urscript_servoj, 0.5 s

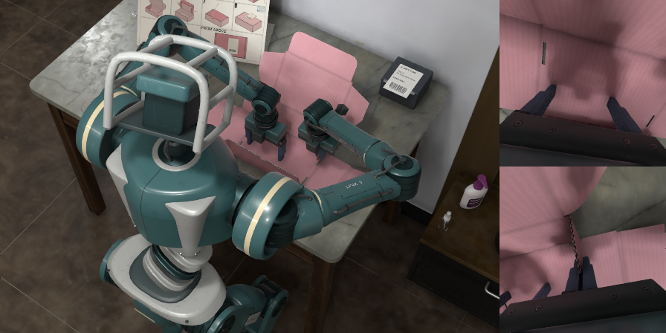R joints 82 34 -100 104 -110 75 -105, 460 -121 49, 17 -2 -99, -4 -100 1, 3. L joints 93 14 -120 96 90 -61 80, 413 32 15, 0 0 -100, -2 -100 0, 95. Torso joints 349. Base. Camera -570 -594 1569, 48 33 -82, 55 -83 -1
servoj([1.4280, 0.5981, -1.7511, 1.8065, -1.9183, 1.3115, -1.8278]) # right
rq_move(248) # right
servoj([1.6152, 0.2456, -2.0897, 1.6714, 1.5656, -1.0620, 1.3990]) # left
rq_move(34) # left
set_torso([0.349])
set_base([0.000, 0.000, 0.0000])

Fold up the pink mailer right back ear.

servoj([1.3527, 0.6126, -1.8233, 1.8876, -2.1694, 1.2335, -1.6811]) # right
rq_move(246) # right
servoj([1.6008, 0.2366, -2.0989, 1.6532, 1.5636, -1.0604, 1.3930]) # left
rq_move(33) # left
set_torso([0.348])
set_base([0.000, 0.000, 0.0001])
